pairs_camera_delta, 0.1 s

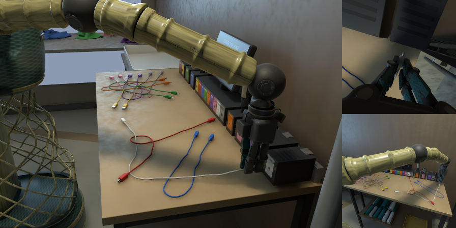R 214 133 815, -3 90 44, 22 43 -87, 12. Base. Camera 523, 2 -90 -43

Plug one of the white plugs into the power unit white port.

position x=+2 y=+7 z=+4 rotation rx=-0.2 ry=+0.1 rz=-0.2 grip=-12 | base forward=+0 left=+0 turn_left=+0.0
